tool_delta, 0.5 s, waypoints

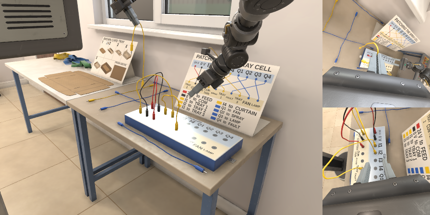R 133 291 818, -52 77 37, 57 0 82, 36. L -112 57 1076, 54 84 5, 72 -44 -54, 2. Base. Camera 1208, 1 40 92, 100 -1 0

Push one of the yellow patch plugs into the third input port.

R500500500 L548608504481512480498 B500500500
